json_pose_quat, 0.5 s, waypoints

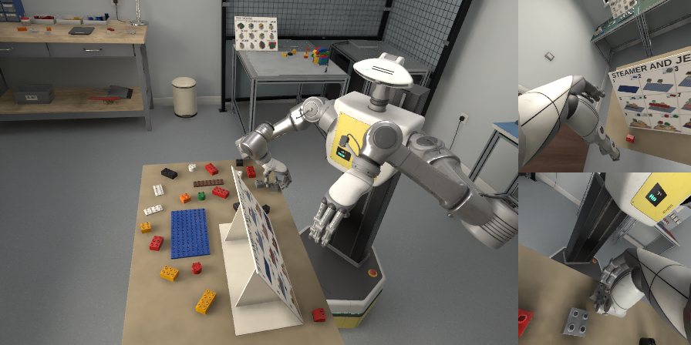R 325 -218 24, 0 0 -100, -74 68 -1, 44, tips 14 21 134, 25 81 135, 6 81 135, -11 43 71. L 638 205 326, 0 0 -100, -100 0 0, 104, tips 9 10 133, 25 -112 135, 7 -113 135, -11 -113 131. Base. Camera 1192 450 884, -60 -53 -59, -70 71 7
{"right": {"position": [0.325, -0.218, 0.024], "rotation": [0.001, -0.402, 0.916, -0.003], "gripper": 0.044, "thumb": [0.014, 0.021, 0.134], "index": [0.025, 0.081, 0.135], "middle": [0.006, 0.081, 0.135], "ring": [-0.011, 0.043, 0.071]}, "left": {"position": [0.638, 0.205, 0.326], "rotation": [0.000, 0.707, -0.707, -0.001], "gripper": 0.104, "thumb": [0.009, 0.010, 0.133], "index": [0.025, -0.112, 0.135], "middle": [0.007, -0.113, 0.135], "ring": [-0.011, -0.113, 0.131]}, "base": [0.000, 0.000, 0.000]}

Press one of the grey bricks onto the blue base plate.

{"right": {"position": [0.327, -0.214, 0.013], "rotation": [0.000, -0.403, 0.915, -0.001], "ring": [-0.010, 0.044, 0.071]}, "left": {"position": [0.640, 0.205, 0.325]}, "base": [0.000, 0.001, 0.002]}
